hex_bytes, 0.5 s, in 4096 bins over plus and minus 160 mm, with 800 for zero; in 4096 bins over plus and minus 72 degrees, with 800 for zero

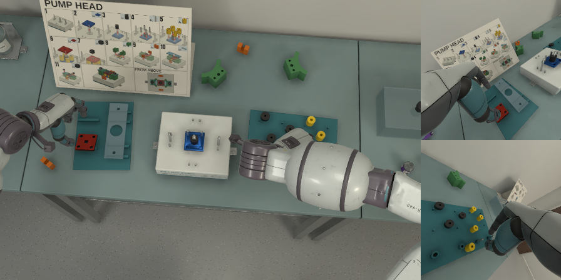R 249 1316 387, 25 96 -12, 76 -12 64, 6, tips 21 39 153, 24 77 155, 9 54 93. L -354 1277 464, 20 98 -6, -32 0 -95, 43, tips 21 -15 153, 21 -101 154, 8 -55 93. Base. Camera 1437, 1 95 32, 100 -1 0

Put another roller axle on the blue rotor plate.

67B922917800800800F22800800800800800800800800800800800800800800800A33800800800800800800800800800800800800
